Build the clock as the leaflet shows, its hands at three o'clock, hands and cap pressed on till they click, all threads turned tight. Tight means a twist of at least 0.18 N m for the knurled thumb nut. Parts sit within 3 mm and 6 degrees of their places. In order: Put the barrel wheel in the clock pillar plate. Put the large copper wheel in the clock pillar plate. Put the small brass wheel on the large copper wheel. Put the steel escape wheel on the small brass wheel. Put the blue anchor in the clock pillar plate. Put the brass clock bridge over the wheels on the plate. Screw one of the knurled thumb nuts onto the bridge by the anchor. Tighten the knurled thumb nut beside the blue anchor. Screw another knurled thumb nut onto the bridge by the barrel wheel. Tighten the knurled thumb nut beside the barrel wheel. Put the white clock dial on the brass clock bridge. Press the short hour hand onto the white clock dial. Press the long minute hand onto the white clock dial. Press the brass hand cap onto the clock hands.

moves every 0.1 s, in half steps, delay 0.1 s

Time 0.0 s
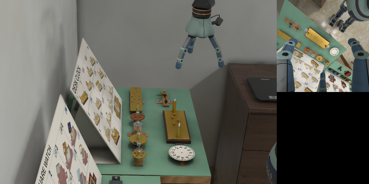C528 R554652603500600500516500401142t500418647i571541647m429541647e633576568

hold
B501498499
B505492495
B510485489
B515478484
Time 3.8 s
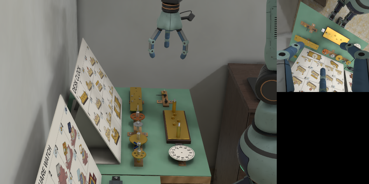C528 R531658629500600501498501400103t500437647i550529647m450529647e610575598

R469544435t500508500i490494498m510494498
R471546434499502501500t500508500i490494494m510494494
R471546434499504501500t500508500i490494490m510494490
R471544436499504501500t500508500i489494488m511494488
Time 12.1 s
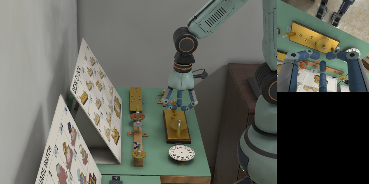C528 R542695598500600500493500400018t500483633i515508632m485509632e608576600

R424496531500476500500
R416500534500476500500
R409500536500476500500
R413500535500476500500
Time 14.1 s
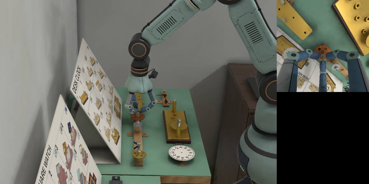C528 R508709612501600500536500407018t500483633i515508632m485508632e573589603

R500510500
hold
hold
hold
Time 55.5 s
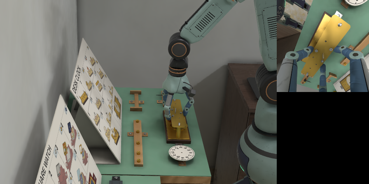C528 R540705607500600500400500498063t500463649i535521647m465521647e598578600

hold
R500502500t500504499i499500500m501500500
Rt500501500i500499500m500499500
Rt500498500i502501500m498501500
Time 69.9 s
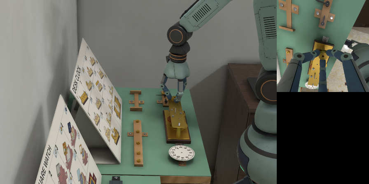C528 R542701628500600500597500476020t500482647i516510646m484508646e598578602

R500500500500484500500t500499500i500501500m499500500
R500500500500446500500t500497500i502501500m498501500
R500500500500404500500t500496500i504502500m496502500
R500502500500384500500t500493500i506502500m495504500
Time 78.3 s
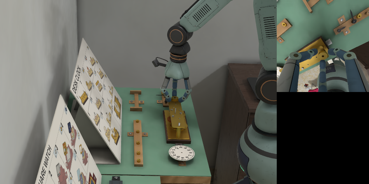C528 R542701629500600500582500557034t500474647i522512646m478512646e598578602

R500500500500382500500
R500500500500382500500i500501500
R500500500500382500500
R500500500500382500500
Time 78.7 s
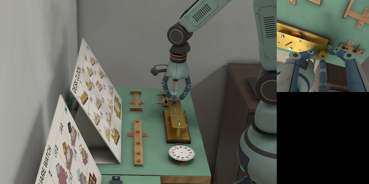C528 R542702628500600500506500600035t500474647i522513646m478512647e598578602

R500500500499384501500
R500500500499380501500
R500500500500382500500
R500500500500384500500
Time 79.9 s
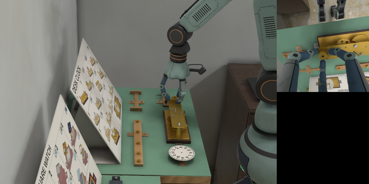C528 R542701628500600500450500413035t500474647i522513646m478512647e598578602

R500500500499382501500
R500500500501382501500
R500500500501382501500
R500500500500384500500
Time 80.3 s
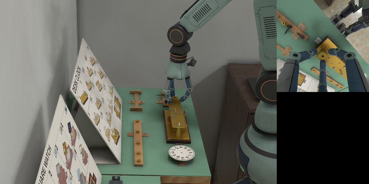C528 R542702628500600500535500406035t500474647i522513646m478512647e599578602

R500500500500408500500
R500500500500456500500
R500500500
hold
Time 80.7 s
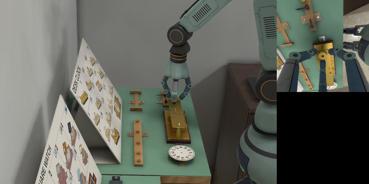C528 R542702628500600500578500438035t500474647i522513646m478512647e598578602

hold
hold
hold
R500502500
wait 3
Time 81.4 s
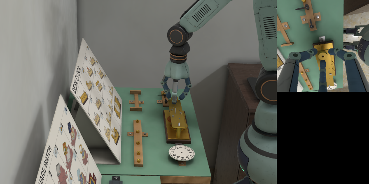C528 R542702629500600500578500438035t500474647i522513646m478512647e598578602

Rt500506500i496498501m505497500
hold
Rt500506500i496497500m506497500
Rt500506500i495496500m506497500
Rt500506500i495497500m506497500
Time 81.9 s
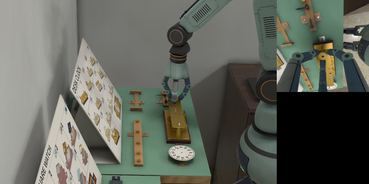C528 R542702629500600500578500438025t500480647i518511647m483510647e598578602

Rt500500499i495497499m501499499
Rt500507496i491495495m510494494
Rt500514493i484491490m517490489
Rm518490490
hold
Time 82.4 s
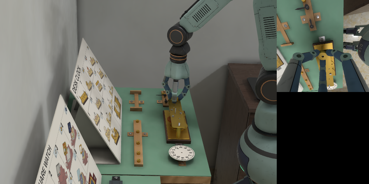C528 R542702628500600500578500438020t500482647i516509647m484509647e598578602

R500500500500528500500
R500500500500574500500
R500498500500608500500
R500498500500618500500t500514494i484491491m517489490
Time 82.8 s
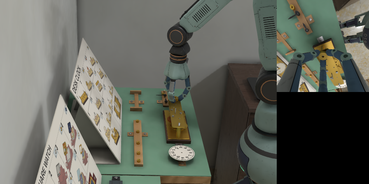C528 R542702629500600500551500414020t500482646i516509646m485509647e598578602

R500500500500620500500t500515492i481490489m519487488
R501498499500618500500t500517492i479489488m521486487
R501498499500616500500t500518491i478489487m522486486
R500500500499618499500
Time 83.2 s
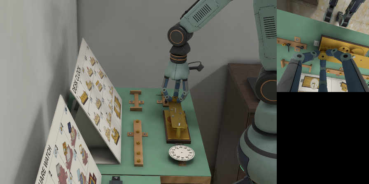C528 R542702629500600500465500406019t500483646i516508646m485509647e598578602

R500498500499620499500
R500498500500618500500
R501498499500620500500
R499498499500618500500
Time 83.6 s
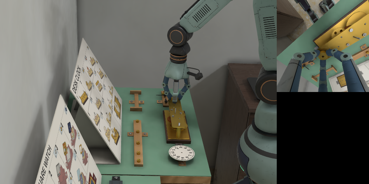C528 R542702629500600500405500470019t500483646i516509646m485509647e598578602

R499498499500620500500
R499498499500618500500
R500498500500618500500
R500498500500618500500
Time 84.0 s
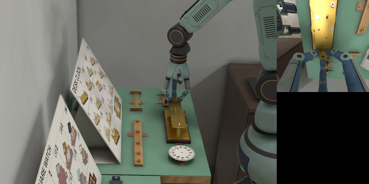C528 R542702629500600500417500556019t500483646i516509646m485509647e598578602

R499498499500618500500m521485486
R499498499500620500500
R500498500500622500500
R500498500500620500500
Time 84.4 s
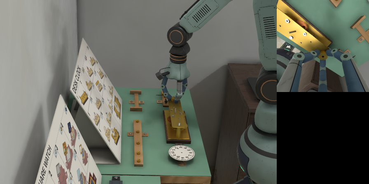C528 R542702628500600500492500600019t500483646i516509646m485509647e598578602

R500498500500620500500
R500498500500618500500
R500498500500618500500
R500498500500618500500
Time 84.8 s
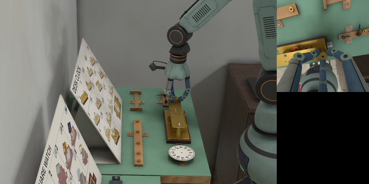C528 R542702628500600500573500568019t500483646i516509646m485509647e598578602

R500498500500620500500
R500498500500620500500
R500498500501594499500
R500498500501546499500
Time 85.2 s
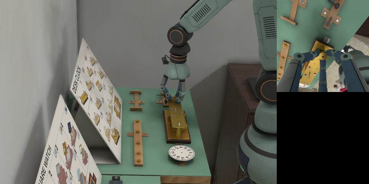C528 R542702628500600500599500488019t500483646i516509646m485509647e598578602

Rt500515493i482490490m518487489
Rt500512494i485492491m515489491
Ri485492492
Rt500513494
hold
R500496500
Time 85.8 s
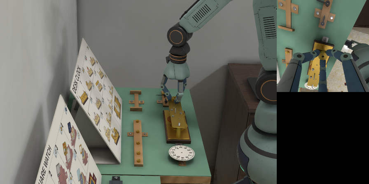C528 R542702628500600500597500477020t500482647i516509647m485509647e598578602

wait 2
R500496500500496500500t500510496i488494494m512491494
R500496500500484500500t500503499i496498498m504497498
R500496500500446500500t500499500i501500500m499501500
R500498500499404501500t500497500i503501500m498502500
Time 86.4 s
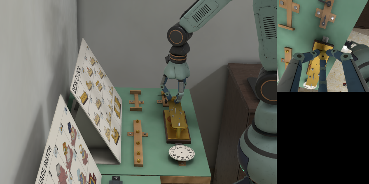C528 R542702629500600500598500482021t500482647i516510647m484508647e598578602

R500498500499386501500t500495499i504502499m497503499
R500500500500384500500t500493499i506503499m494504499
R500500500500382500500t500495500i504502500m495503499
R500500500500382500500t500498500m497502500
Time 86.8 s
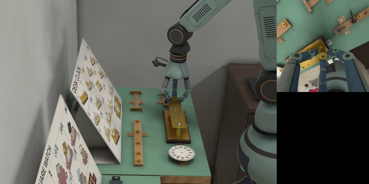C528 R542702629500600500582500557030t500476646i520512646m480511647e598578602

R500500500500380500500
R500500500500382500500
R500500500499382501500
R500500500499382501500
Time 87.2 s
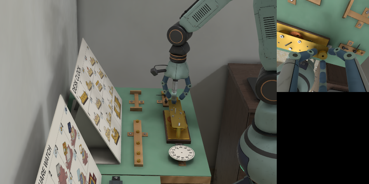C528 R542702628500600500507500600036t500474646i522513646m477513647e598578602

R500500500500382500500
R500500500500382500500
R500500500500380500500
R500500500500382500500
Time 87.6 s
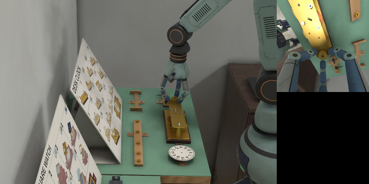C528 R542702628500600500426500568036t500474646i522513646m477513647e598578602

R500500500500384500500
R500500500500380500500
R500500500500382500500
R500500500500382500500
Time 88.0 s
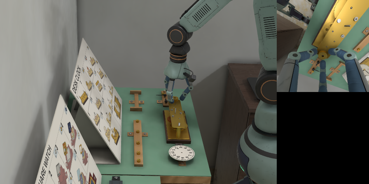C528 R542702628500600500401500486036t500474646i522513646m477513647e598578602

R500500500500382500500
R500500500500380500500
R500500500500382500500
R500500500500384500500
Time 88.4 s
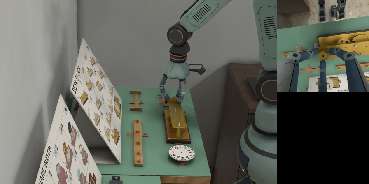C528 R542702628500600500450500413036t500474646i522513646m477513647e598578602

R500500500499384501500
R500500500499380501500
R500500500501382501500
R500500500501388501500
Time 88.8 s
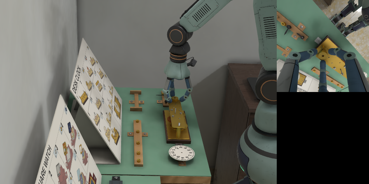C528 R542702628500600499535499406036t500474646i522513646m477513647e598578602

R501500499500432500500
hold
R500500500500496500500
hold
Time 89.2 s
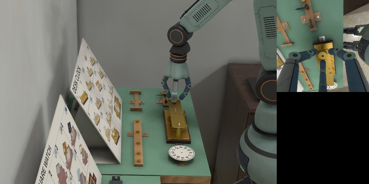C528 R542702628500600500578500437036t500474646i522513646m477513647e599578602

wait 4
R500502500
hold
hold
hold
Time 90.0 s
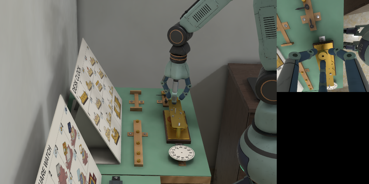C528 R542702628500600500578500437036t500474646i522513646m477513647e598578602

Rt500504500i496498500m504497500
hold
Rt500504500i496498500m505497500
Rt500504500i496498500m505498500
Rt500504500i496498500m505498500
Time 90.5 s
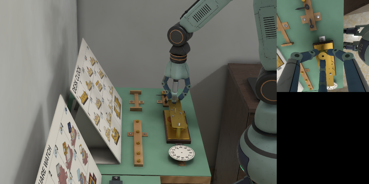C528 R542702628500600500578500437027t500479646i519511647m482510647e598578602

Rt500504500i496497500m505497500
Rt500501500i498499499m502499499
Rt500507497i491495495m509494495
Rt500513494i483490490m517490490
Rt500517491i478488487m521488486
R500500500500526500500
R500500500500574500500i480488487m520488487
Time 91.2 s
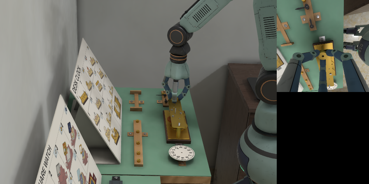C528 R542702628500600500578500438020t500482646i516509646m485509646e598578602

R500498500500608500500t500515492
R500498500500618500500
R500498500500618500500
R500498500499618499500
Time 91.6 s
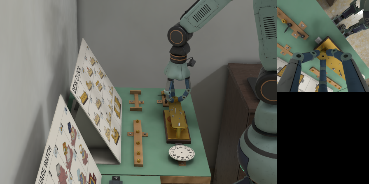C528 R542702628500600500519500402019t500482646i516509646m485509646e598578602

R500498500499618499500
R500498500500620500500
R500498500500622500500
R501498499500618500500
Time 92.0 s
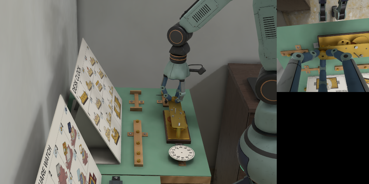C528 R542702629500600500435500424019t500482646i516508646m485509646e598578602

R501498499500620500500t500516492i480490488
R501498499499620499500
R500498500499618499500
R500498500500620500500
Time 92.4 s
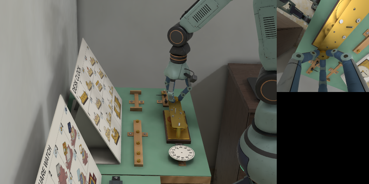C528 R542702629500600500400500503019t500482646i515509646m485509646e598578602

R501498499500618500500
R501498499500618500500
R499498499500618500500
R499498499500618500500
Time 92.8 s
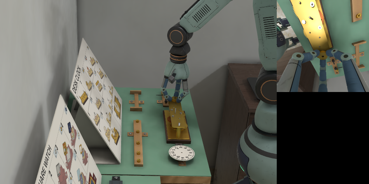C528 R542702629500600500441500581019t500482646i515509646m485509646e598578602

R500498500500620500500
R500498500500620500500
R499498499500620500500
R499498499500620500500
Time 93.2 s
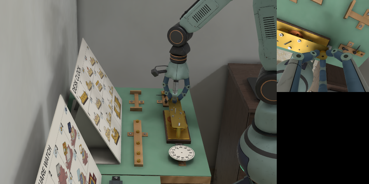C528 R542702629500600500525500597019t500482646i515509646m485509646e598578602

R500498500500618500500
R500498500500618500500
R500498500500620500500
R500498500500620500500
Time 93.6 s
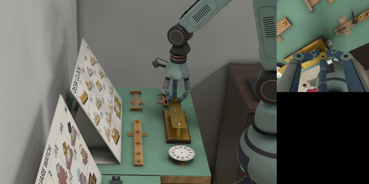C528 R542702628500600500591500541019t500482646i515509646m485509646e598578602

R500496500500592500500
R500496500500544500500
hold
hold
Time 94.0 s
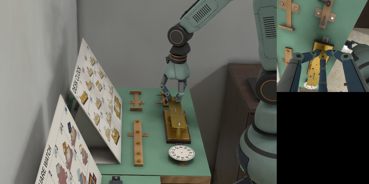C528 R542702628500600500597500477019t500482646i515509646m485509646e598578602

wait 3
R500494500
hold
hold
R500494500500496500500t500512494i485491492m516491491
R499494501500486500500t500504499i495497498m506497498
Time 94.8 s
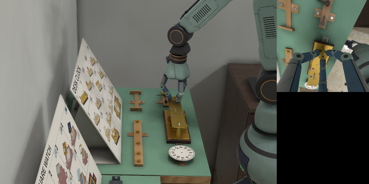C528 R542702628500600500597500477019t500482646i515509646m485509646e598578602

R499494501500448500500t500499500i501500500m499501500
R500496500500408500500t500497500i503501500m498502500
R500498500500390500500t500495499i504502499m497502499
R500500500500388500500t500493500i505502500m495504499
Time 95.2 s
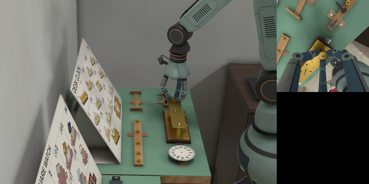C528 R542701629500600500597500525025t500480646i518511646m482510647e598578602

R501500501500388500500t500495500
R503500500500388500500m497502500
R501500499500386500500
R500500500499386501500
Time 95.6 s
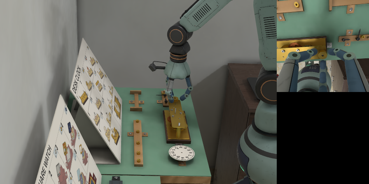C528 R542701629500600500545500590035t500474646i521513646m478513646e599578602

R499500501499388501500
R500500500500388500500
R500500500500386500500
R500500500500386500500
